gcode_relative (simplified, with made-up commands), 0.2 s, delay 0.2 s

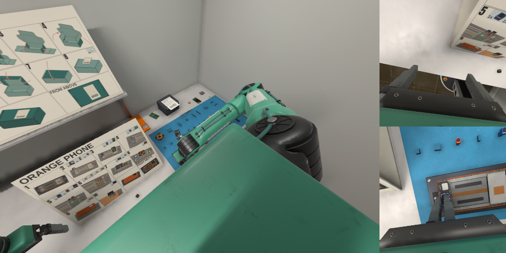R 346 -207 33, 26 0 -97, -4 -100 -1, 7. L 365 333 154, 0 0 -100, 2 -100 0, 110. Base. Head -42 53. Camera 108 -49 688, 44 -40 -80, -67 -75 0

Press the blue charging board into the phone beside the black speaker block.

T1 G91 G1 X-0.5 Y0.6 Z-0.4 A0.0 B0.0 C0.0 S21.7
